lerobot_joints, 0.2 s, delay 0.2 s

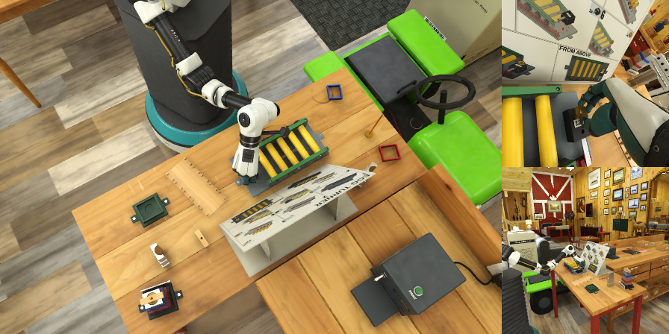R joints 51 15 72 -21 -96 50, 602 -440 53, -1 -1 -100, 42 -91 0, 12, tips 7 34 123, 25 63 125, 6 58 123, -10 42 56, -22 42 51. Torso joints 272. Base. Camera 817 -846 1315, -17 32 -93, 84 54 3
{"j1.pos": 50.9, "j2.pos": 14.7, "j3.pos": 72.1, "j4.pos": -20.6, "j5.pos": -96.4, "j6.pos": 50.2, "grip.pos": 12, "thumb_x.pos": 7.1, "thumb_y.pos": 33.5, "thumb_z.pos": 122.9, "index_x.pos": 25.1, "index_y.pos": 63.0, "index_z.pos": 125.5, "middle_x.pos": 5.8, "middle_y.pos": 58.0, "middle_z.pos": 123.0, "ring_x.pos": -9.7, "ring_y.pos": 41.9, "ring_z.pos": 55.9, "little_x.pos": -21.9, "little_y.pos": 42.0, "little_z.pos": 50.6, "t1.pos": 271.9, "forward.pos": 0.0, "left.pos": 0.0, "turn_left.pos": 0.0}

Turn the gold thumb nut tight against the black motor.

{"j1.pos": 54.5, "j2.pos": 12.5, "j3.pos": 65.1, "j4.pos": -26.3, "j5.pos": -98.5, "j6.pos": 59.4, "grip.pos": 1, "thumb_x.pos": 17.6, "thumb_y.pos": 47.2, "thumb_z.pos": 119.1, "index_x.pos": 22.2, "index_y.pos": 54.7, "index_z.pos": 122.7, "middle_x.pos": 6.0, "middle_y.pos": 55.2, "middle_z.pos": 122.1, "ring_x.pos": -10.7, "ring_y.pos": 42.8, "ring_z.pos": 55.2, "little_x.pos": -21.6, "little_y.pos": 42.0, "little_z.pos": 50.4, "t1.pos": 272.0, "forward.pos": -0.1, "left.pos": 0.1, "turn_left.pos": 0.0}
